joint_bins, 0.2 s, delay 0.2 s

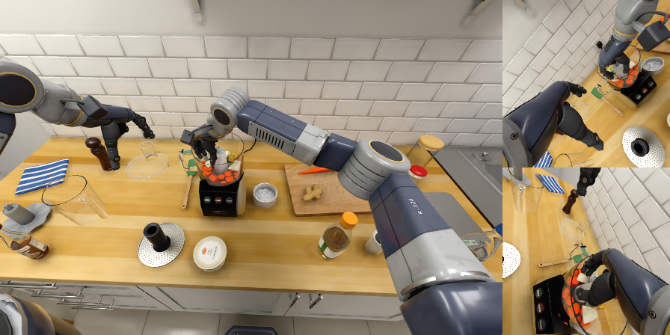R joints -3 85 -76 61 69 -64 15, 564 156 225, 0 0 -100, 66 75 0, 33, tips 15 23 124, 24 71 126, 6 71 126, -10 41 65, -21 40 59. L joints 68 83 -54 104 80 -91 15, 474 301 335, 1 0 -100, -97 26 0, 96, tips 15 12 123, 23 -106 124, 6 -106 125, -10 -40 66, -21 -39 60. Torso joints 693. Base. Head 2 46. Camera 115 5 655, 69 2 -72, 4 -100 0

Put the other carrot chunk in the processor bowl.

128 140 137 125 134 114 126 102 128 125 128 128 131 128 128 131 128 128 128 128 128 128 128 128 128 128 128 128 128 128 255 128 128 128 128 128 128 128 128 128 128 128 128 128 128 128 128 128 128 128 128 128
